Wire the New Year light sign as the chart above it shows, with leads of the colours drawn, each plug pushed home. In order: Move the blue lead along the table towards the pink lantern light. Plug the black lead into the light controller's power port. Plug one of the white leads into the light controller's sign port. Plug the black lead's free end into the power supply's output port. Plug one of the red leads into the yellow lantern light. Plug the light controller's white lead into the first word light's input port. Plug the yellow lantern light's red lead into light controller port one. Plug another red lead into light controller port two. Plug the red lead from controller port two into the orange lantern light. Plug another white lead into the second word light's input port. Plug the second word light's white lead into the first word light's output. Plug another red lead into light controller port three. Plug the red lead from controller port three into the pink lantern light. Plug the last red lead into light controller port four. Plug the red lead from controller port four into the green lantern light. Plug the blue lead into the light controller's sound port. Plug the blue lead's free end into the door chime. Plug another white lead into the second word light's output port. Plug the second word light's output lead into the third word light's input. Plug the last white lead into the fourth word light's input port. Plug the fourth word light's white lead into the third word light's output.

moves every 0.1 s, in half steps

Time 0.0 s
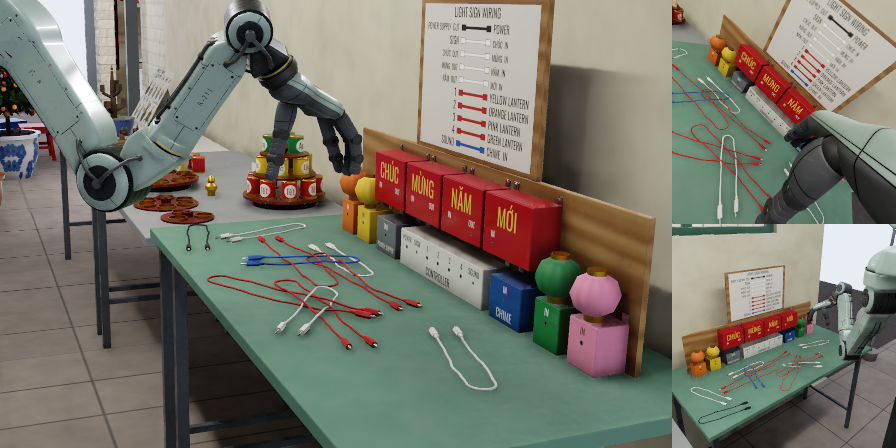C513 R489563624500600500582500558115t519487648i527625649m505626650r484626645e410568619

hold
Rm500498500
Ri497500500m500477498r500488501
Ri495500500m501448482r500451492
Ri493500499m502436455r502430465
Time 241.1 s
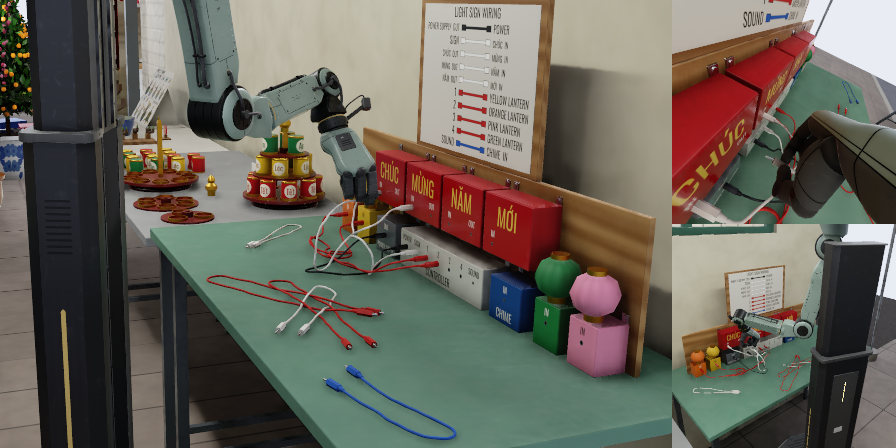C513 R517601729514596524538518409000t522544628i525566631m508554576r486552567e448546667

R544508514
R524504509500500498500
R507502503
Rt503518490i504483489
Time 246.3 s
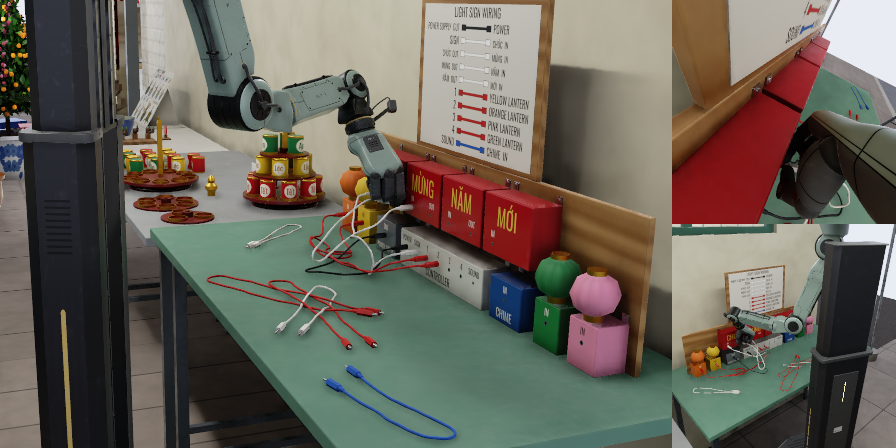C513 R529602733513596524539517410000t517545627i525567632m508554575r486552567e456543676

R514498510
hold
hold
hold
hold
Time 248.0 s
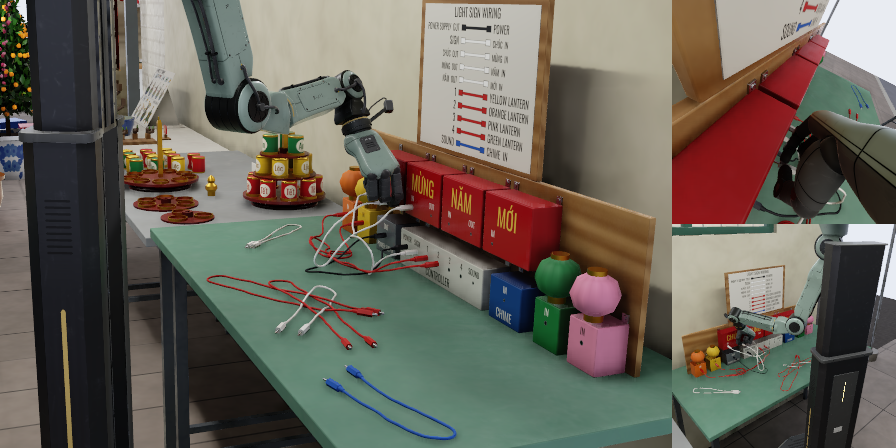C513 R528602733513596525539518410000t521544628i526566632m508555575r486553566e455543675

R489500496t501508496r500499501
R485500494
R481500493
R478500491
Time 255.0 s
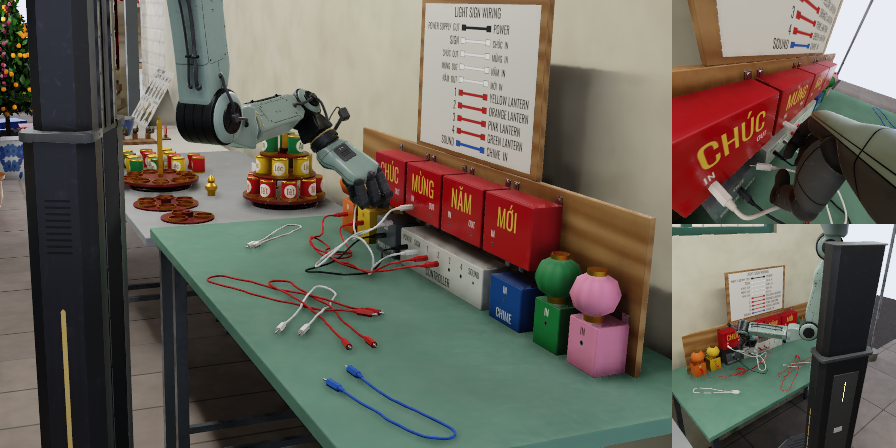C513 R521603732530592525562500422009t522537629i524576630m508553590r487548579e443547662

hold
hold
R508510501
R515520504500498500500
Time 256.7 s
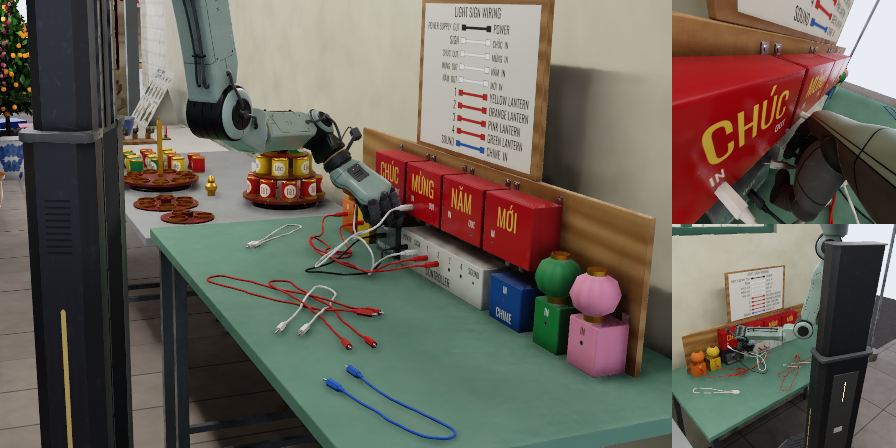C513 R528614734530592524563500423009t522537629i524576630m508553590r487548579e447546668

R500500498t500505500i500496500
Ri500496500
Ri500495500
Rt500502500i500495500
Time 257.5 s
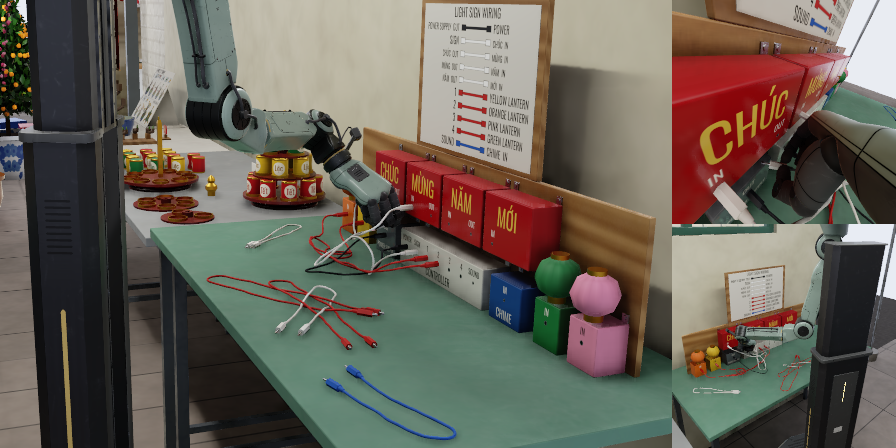C513 R528614734530592524563500423000t522543630i525567632m508553590r487548579e447546667

Rt502511493i502490493m500500497r500500498
Rt503518489i504483488m500499496r500500496
Rt503521487i504481487
Rt503522487i504480487m500500496r500500496
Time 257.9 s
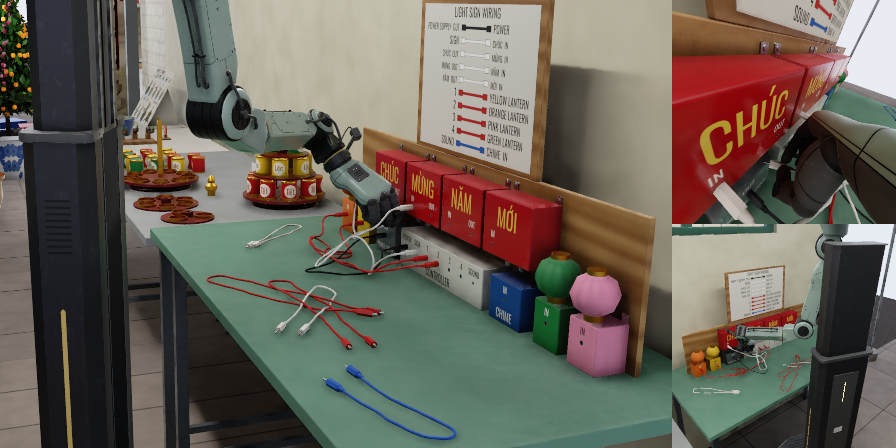C513 R528614734530592524563500423000t522543629i525567631m508552586r487548576e447546667

Rm500500496r500500497
Rm500500496r500500497
R498498498m500500496r500501497
R493486497500502502500
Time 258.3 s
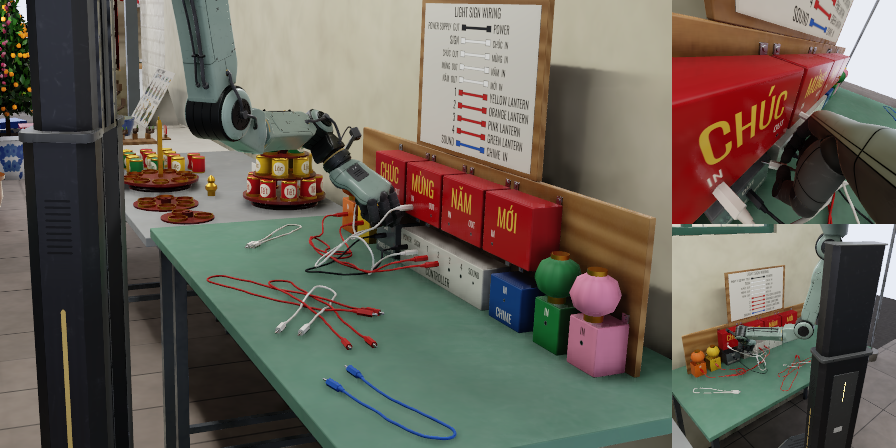C513 R527614733530592524563500423000t522543629i525567631m508552580r487549571e447546667

R489472496501504504500m500500496r500501497
R489466494501506504500
R489466492501508506500m500501497r500501497
R487466494501510508500
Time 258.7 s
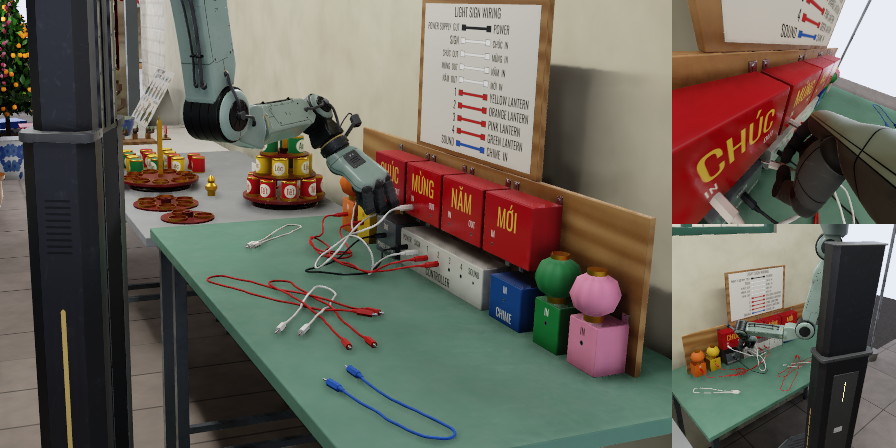C513 R525606732527593524559503419000t522543629i525567631m508553577r487550568e446547666

R487466494501512510500
R487468494502514512500
R489470494504516514500
R491478495505520518500
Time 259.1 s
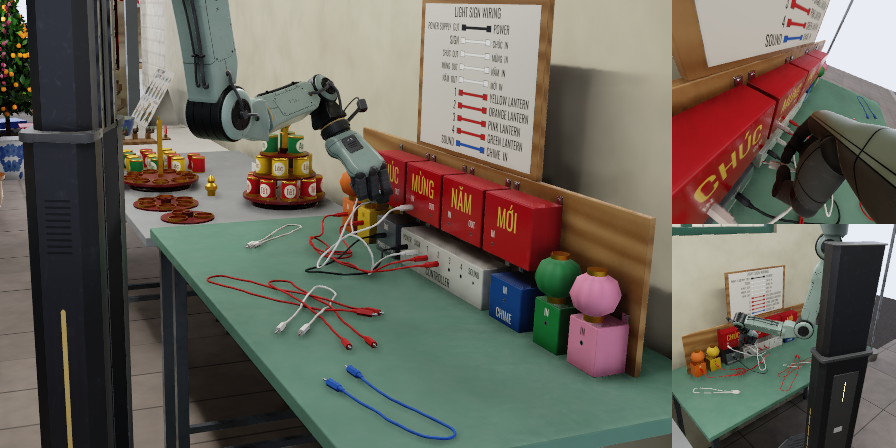C513 R522600730521595524549511413000t522543629i525567631m508553576r487551568e447546667

R495488497505522520500
R500506502504518516500
R505518503503510510500
R502514502501504504500
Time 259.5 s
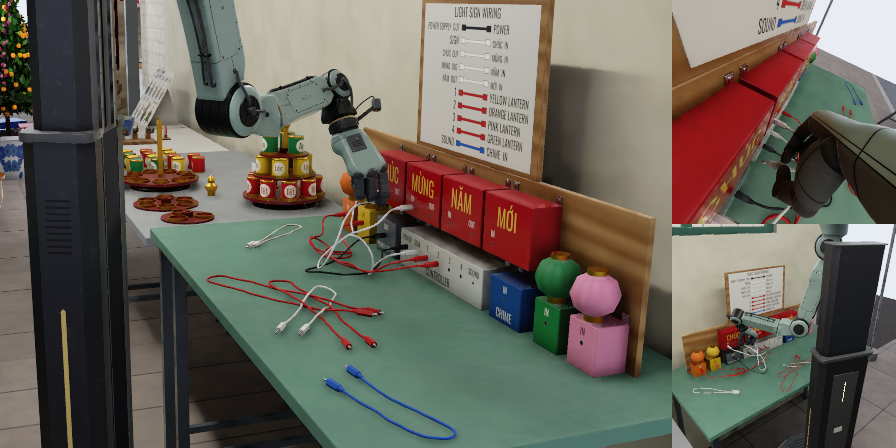C513 R521601731515596524538517409000t522543629i525567631m508553576r487551568e451545671

hold
hold
hold
hold
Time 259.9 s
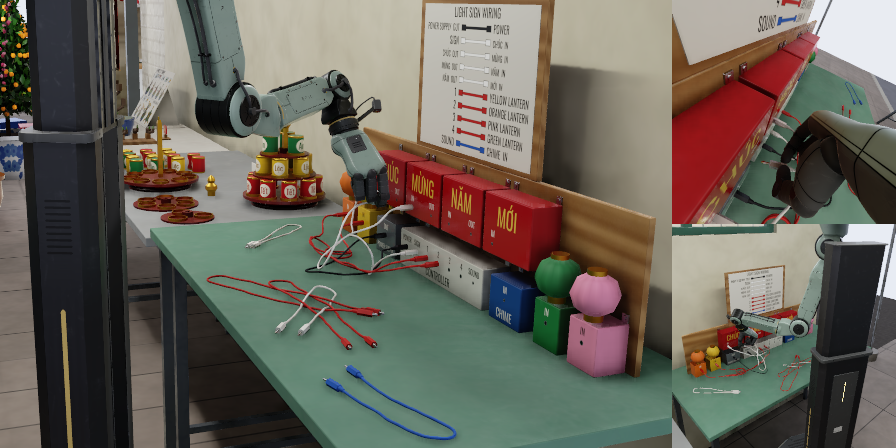C513 R521602731515596524537517409000t522543629i525567631m508553576r487551568e451545671

R500498500508500497500
R497494496515500494500
R493492493523502489500
R491492493528502486500
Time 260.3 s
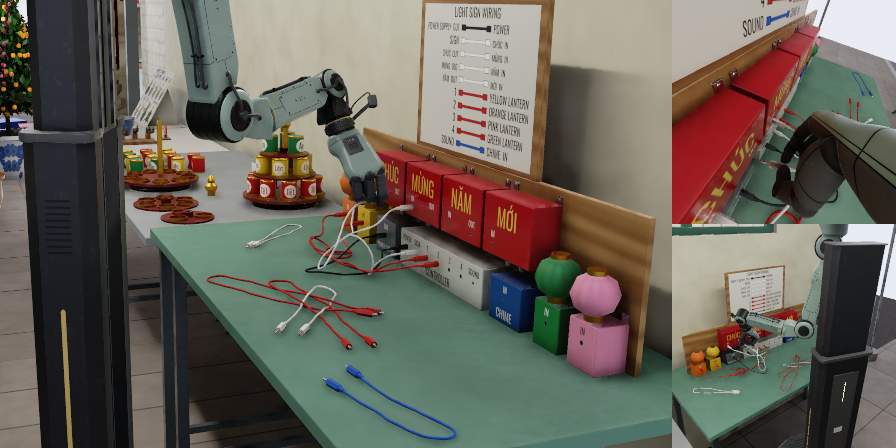C513 R521600731521591536538527411000t522543629i525567631m508553576r487551568e447547666

R493494495530502485500
R495492497532504487500
R493492497532506487500
R493492495531506487500
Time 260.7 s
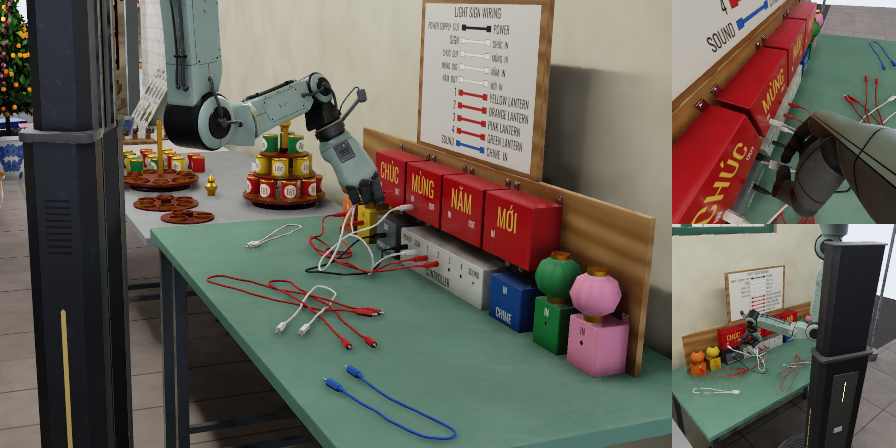C513 R520598731531577555539543418000t522543629i525567631m508553576r487551568e440548653

R493492495523504493500
R493494495516504496500
R498496498510502497500
hold
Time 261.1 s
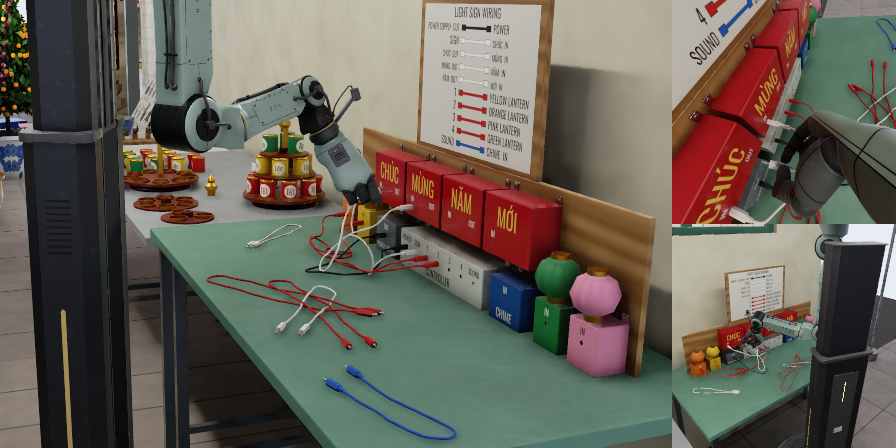C513 R519596730535570563539550423000t522543629i525567631m508553576r487551568e435548647

hold
hold
hold
R500502500493500497500
R500502502485502494500
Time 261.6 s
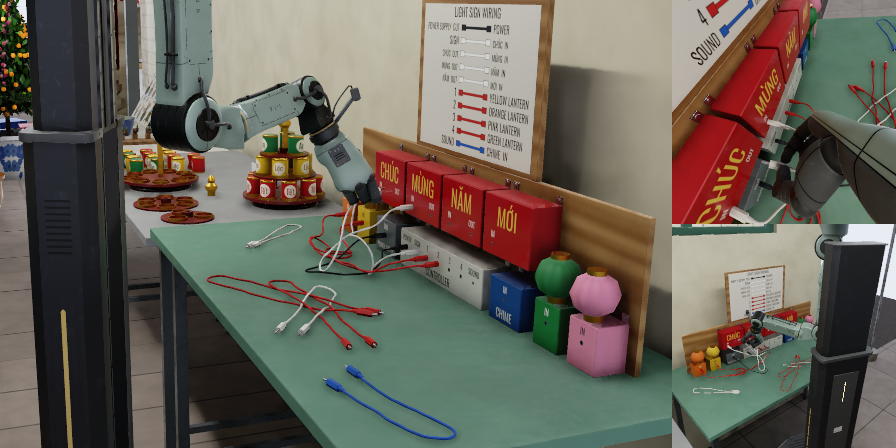C513 R519597730535571561539548422000t522543629i525567631m508553576r487551568e436548647

R501502504478502491500
R500502502472500488500
R500500502470500486500
R500500502470502486500
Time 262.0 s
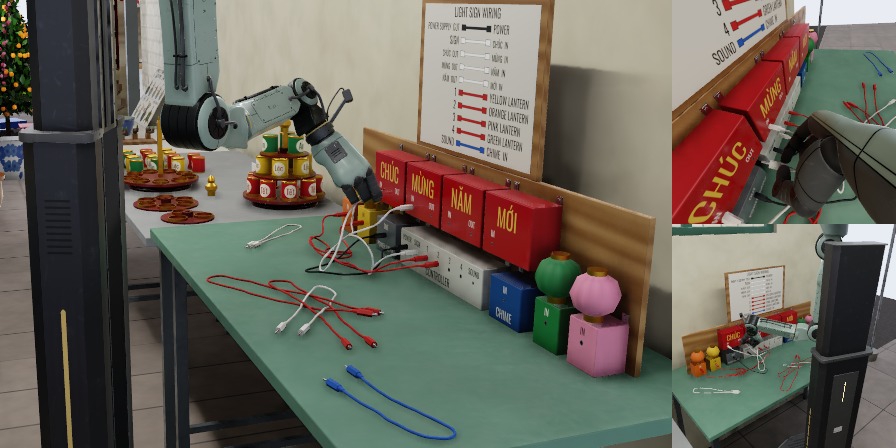C513 R520597730542578546542529414000t522543629i525567631m508553576r487551568e439548653

R500502502470502486500
R500502502470502488500
R500500502470502488500
R500500502470502486500
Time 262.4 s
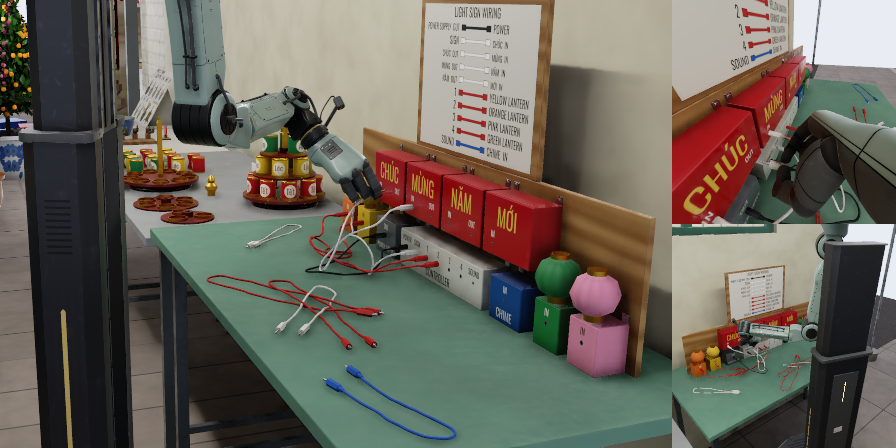C513 R520597729551582527542504410000t522543629i525567631m508553576r487551568e442548661

R500502502470502486500
R502502502468502489500
R500502502470502488500
R500500502472502490500t504523486m500501499r500501500
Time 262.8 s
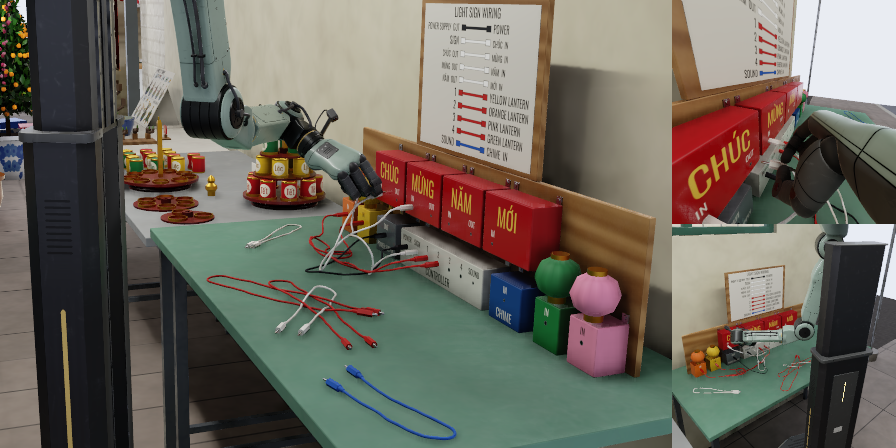C513 R521598729559580507540478411000t522543629i525567631m508553576r487551568e444546670

R500500502478502491500
R500500502485500494500
R500502500
hold
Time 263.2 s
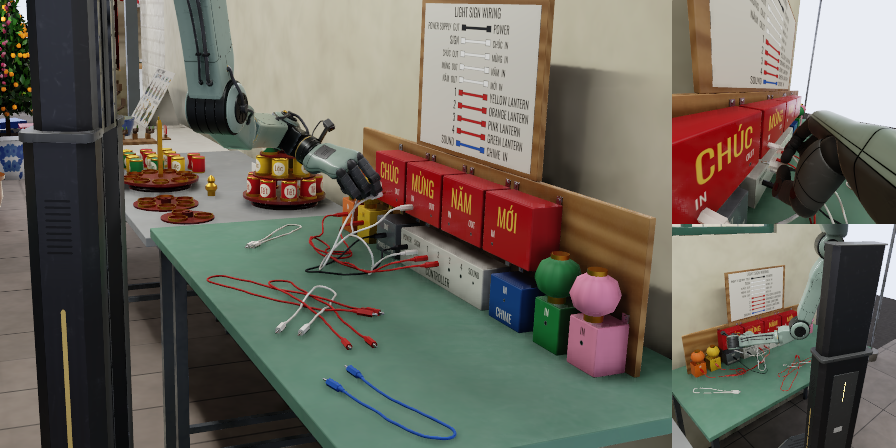C513 R521598729563578497539466414000t522543629i525567631m508554575r487551568e445545675

hold
hold
hold
R502502502505504505500
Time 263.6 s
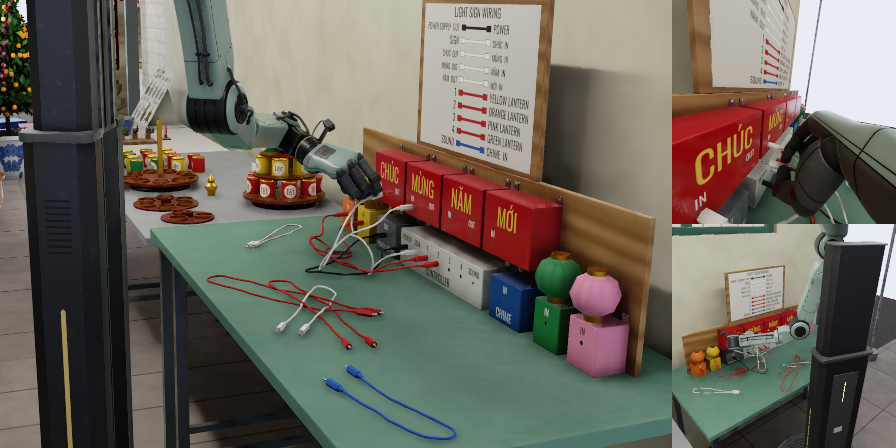C513 R521598729562578498539467414000t522543629i525567631m508554575r487551568e445545675

R504502501510508511500
R507502503515512518500
R507504503519514521500
R506504501522514523500
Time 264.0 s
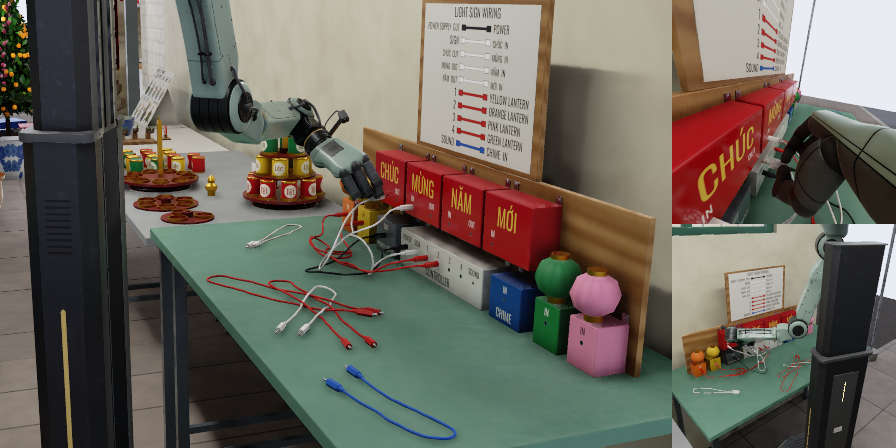C513 R522599730551586503534483407000t522543629i525567631m508554575r487551568e447544676

R506504501522514525500
R506504501524512523500
R507504503523510521500
R508506503516508516500
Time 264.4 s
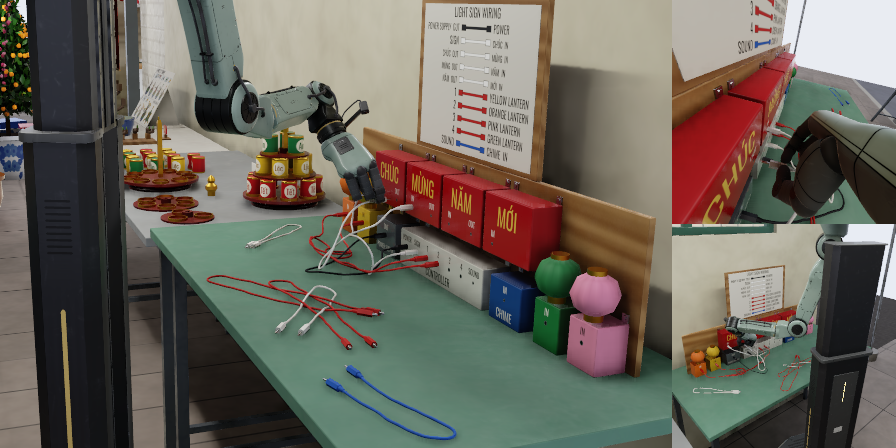C513 R523600731537592514527504404000t522543629i525567631m508554575r487551568e450544675

R511506504512506510500
hold
hold
hold
